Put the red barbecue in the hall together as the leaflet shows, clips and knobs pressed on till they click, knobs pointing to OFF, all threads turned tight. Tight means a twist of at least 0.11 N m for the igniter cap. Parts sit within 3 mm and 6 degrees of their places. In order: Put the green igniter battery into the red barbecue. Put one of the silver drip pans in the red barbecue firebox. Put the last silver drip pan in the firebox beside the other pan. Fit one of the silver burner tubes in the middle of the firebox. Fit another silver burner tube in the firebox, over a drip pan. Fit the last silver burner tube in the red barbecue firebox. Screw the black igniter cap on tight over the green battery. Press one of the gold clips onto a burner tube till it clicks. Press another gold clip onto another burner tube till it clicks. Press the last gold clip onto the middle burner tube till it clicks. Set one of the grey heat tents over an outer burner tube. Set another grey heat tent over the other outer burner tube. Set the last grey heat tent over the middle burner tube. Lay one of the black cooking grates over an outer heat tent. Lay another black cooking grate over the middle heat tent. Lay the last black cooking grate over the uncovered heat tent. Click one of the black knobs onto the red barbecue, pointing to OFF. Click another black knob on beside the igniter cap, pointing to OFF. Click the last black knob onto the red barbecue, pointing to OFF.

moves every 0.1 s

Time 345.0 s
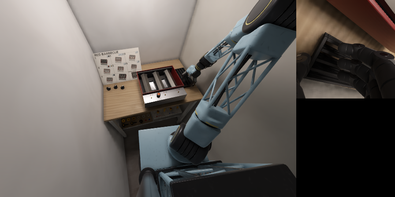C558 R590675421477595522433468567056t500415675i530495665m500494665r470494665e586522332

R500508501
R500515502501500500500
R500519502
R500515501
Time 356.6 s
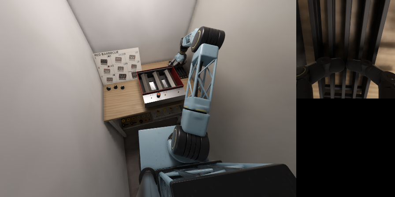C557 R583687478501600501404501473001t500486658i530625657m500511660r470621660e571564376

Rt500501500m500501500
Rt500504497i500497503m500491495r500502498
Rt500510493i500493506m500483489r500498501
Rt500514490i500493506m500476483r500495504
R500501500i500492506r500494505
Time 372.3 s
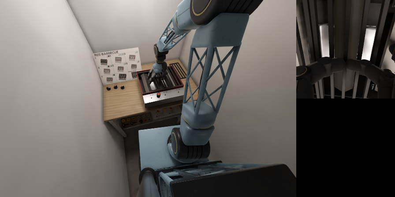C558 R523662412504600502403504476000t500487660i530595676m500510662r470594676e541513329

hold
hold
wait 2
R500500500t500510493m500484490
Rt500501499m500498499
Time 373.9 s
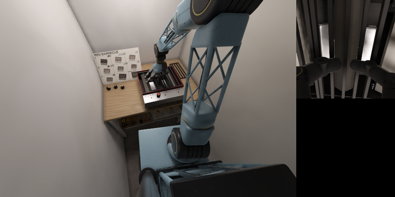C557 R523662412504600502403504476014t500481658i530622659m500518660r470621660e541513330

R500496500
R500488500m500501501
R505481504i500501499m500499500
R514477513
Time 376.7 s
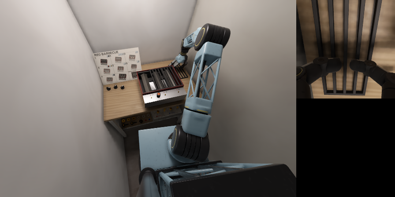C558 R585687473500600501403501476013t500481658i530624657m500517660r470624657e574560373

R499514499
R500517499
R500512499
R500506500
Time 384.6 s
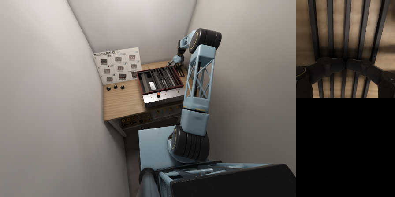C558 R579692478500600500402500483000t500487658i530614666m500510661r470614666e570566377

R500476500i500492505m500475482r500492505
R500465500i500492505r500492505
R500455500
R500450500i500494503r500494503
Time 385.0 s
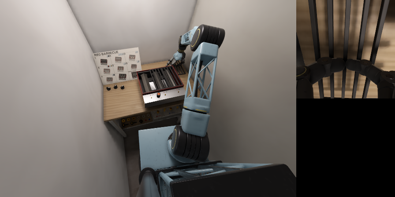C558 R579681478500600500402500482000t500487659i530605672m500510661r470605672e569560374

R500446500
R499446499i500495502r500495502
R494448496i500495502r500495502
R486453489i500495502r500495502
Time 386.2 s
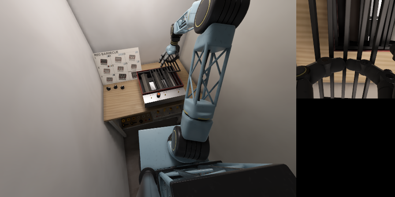C558 R549652453501600501402501481000t500487659i530595676m500510661r470595676e555528350

R461497466499499500500
R461496466499498500500
R461496466
R462497466
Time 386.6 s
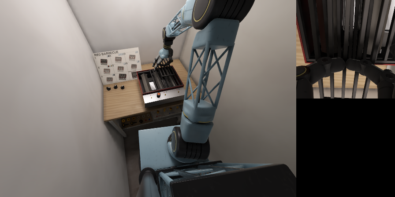C558 R533652439501600500402501479000t500487659i530595676m500510661r470595676e548521342

R462497466500499500500
R460496466
R461496466
R461497466499499500500
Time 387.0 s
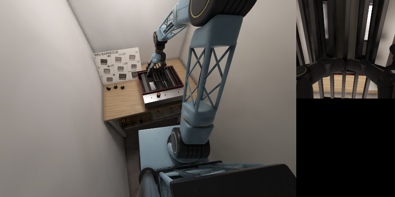C558 R519651427501600501402501478000t500487659i530595676m500510661r470595676e542515334

R462497466
R462497466
R464496468500499501500
R466497471
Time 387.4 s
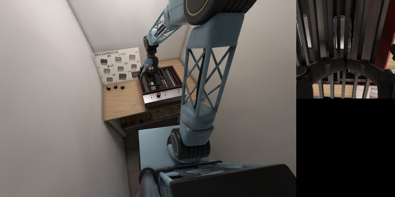C558 R502651412501600501403501477000t500487659i530595676m500510661r470595676e536511327

R474502477
R482506483
R491509491
R497509497
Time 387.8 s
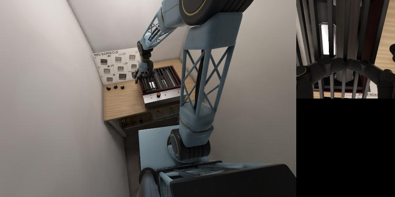C558 R493654404500600501403501476000t500487659i530595676m500510661r470595676e533511325

R500505499500499500500
R500500500
hold
hold
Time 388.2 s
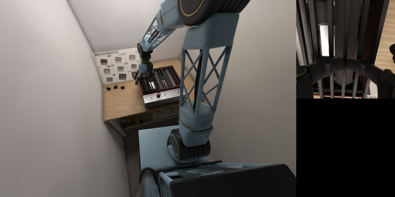C557 R493657404500600501403501476000t500487659i530595676m500510661r470595676e533511326

hold
R500498499500500499500
R500499499
R500501499500501499500
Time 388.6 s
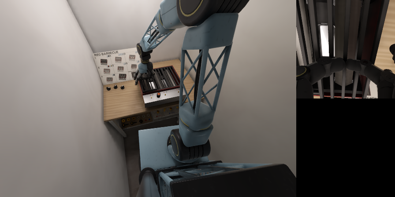C558 R493657404501600501403501475000t500487659i530595676m500510661r470595676e532511326

R501502499
R501503499
R501503500
R501503500
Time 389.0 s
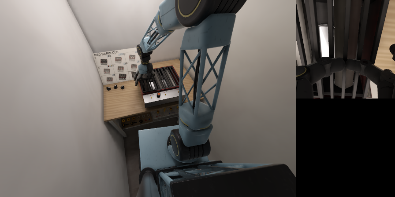C558 R493659404502600501403502476000t500487659i530595676m500510661r470595676e532512328

R500503500
R500503500
R500503500
R500502499
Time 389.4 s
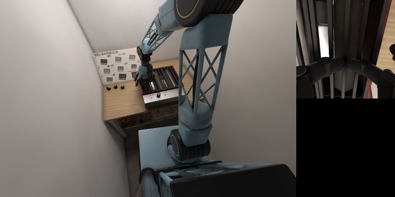C558 R493662404502600500403502476000t500487659i530595676m500510661r470595676e531513329

R500502499
R500497500
hold
hold
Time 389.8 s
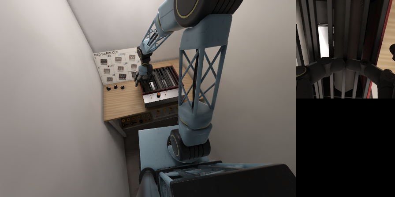C558 R493662404502600501403502476000t500487659i530595676m500510661r470595676e531513329

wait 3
R500500499t500512492m500482488
Rt500503498m500494497
Rt500499500m500501500
hold
Rt500499500m500502500
Rt500498500m500502500
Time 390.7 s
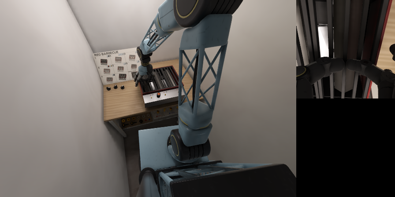C557 R493662404502600501403502476001t500486659i530595676m500510661r470595676e531513329

Rt500496500m500504500
Rt500494499i500512494m500507499r500512494
Ri500520489r500520489
Rt500498499i500520488m500506499r500520488
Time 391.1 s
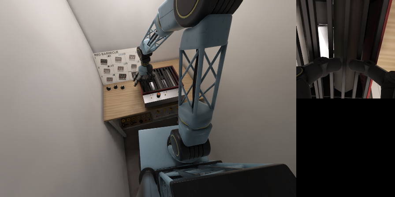C557 R493662404502600501403502476012t500480658i530610668m500516660r470610668e531513329

Ri500515489r500516489
Ri500510492r500510492
R500498500i500507494r500507494
R500492500i500505496m500501501
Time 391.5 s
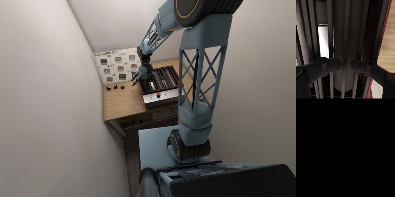C558 R493661404502600500403502476015t500480658i530623659m500519659r470623659e531513329

R500484500m500499501
R498471500r500501499
R494464501m500498500
R483469502
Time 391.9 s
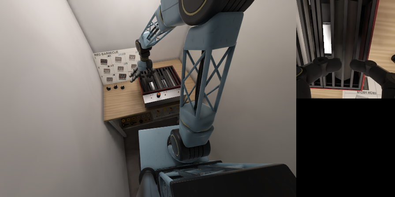C557 R491649404502600501403502476014t500480658i530625657m500518660r470624657e533510324

R475483502
R479500502
R490511500
R499510500
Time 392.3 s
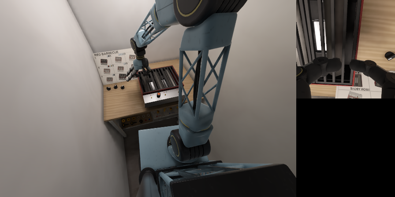C557 R485650404502600500403502477013t500480658i530625657m500517660r470624657e530511324

hold
hold
hold
R500500500m500500501
Rt500490510i500494505m500510509r500495505
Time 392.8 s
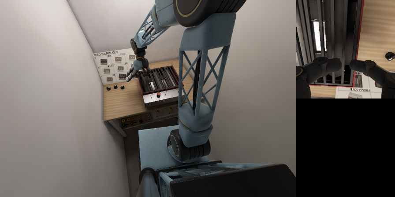C558 R485650404502600500403502476014t500480658i530625657m500517660r470624657e530511325

Rt500468520i500486511m500533519r500484512
Rt500445520i500475517m500554519r500473518
Rt500439509i500476515m500559508r500472516
Rt500459501i500479511m500540499
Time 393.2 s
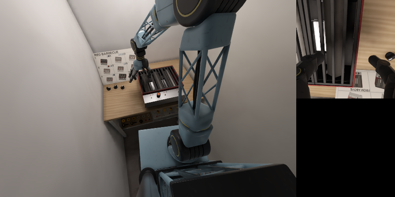C558 R485650404502600501403502476114t500432681i530602673m500570682r470600674e530511325

Rt500479496i500488505m500521496
Rt500490496
Rt500493497m500503499
Rt500497498i500498500m500499499r500497500
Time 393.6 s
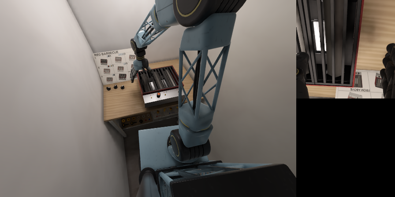C557 R485650404502600501403502476152t500410677i530590678m500590678r470591678e530511325

R500497500t500503499i500495500m500495500r500494500
R500495500t500507500i500492500m500492500r500491500
R500493500t500510500i500490500m500490500r500490500
R500493500t500510500i500490500m500490500r500490500
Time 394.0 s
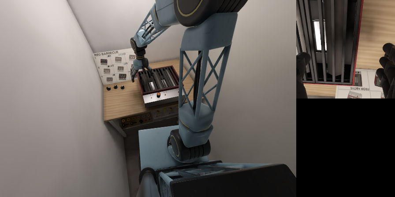C557 R485648405502600501403502476142t500416676i530581678m500581679r470581678e530510324

R500493500t500509500i500490500m500490500r500490500
R498493500t500507500i500490500m500490500r500490500
R494493500500502500500t500506500i500489500m500489500r500489500
R490492500500504500500t500506500i500489500m500489500r500489500
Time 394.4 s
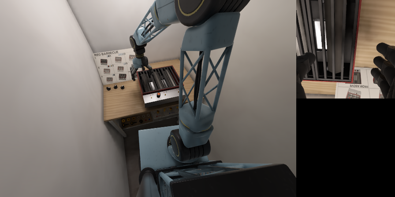C557 R483645405502600501403502477119t500426677i530568678m500568679r470568678e530510323

R489491501500504500500t500507499i500489500m500489500r500489500
R489491501500504500500t500508499i500489500m500489500r500489500
R488492501500504500500t500508499i500489500m500489500r500489500
R486494501500505500500t500509500i500489500m500489500r500489500
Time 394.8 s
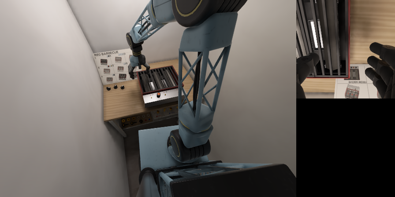C557 R479642405502600501401502483097t500434676i530555678m500555678r470554678e528510322

R483497501500507500500t500510500i500489500m500489500r500488500
R480500502500509501500t500511500i500489500m500489500r500488500
R478502502500510501500t500511500i500488500m500488500r500488500
R478502502501510501500t500510500i500488500m500488500r500489500
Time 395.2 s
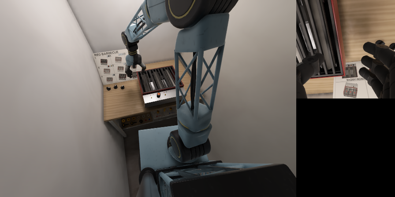C557 R472641405501600500400501493076t500444676i530543678m500543679r470542678e525511324

R478502501501510500500t500510500i500488500m500488500r500489500
R479503501501510500500t500511500i500488500m500488500r500488500
R479504502500511501500t500512500i500488500m500489500r500488500
R479505502500511501500t500512500i500494500m500494500r500493500
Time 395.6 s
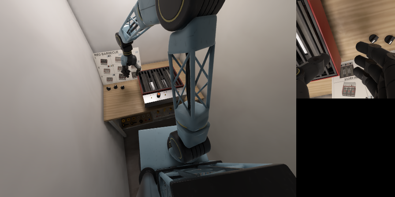C558 R462643406501600501401501510047t500457676i530527679m500527679r470527678e520513326

R480506501500511501500t500512500i500494500m500494500r500495500
R479506501501511501500t500512500i500495500m500495500r500496500
R480508501501511501500t500512500
R480508501500510501500t500502499i500498499m500498499
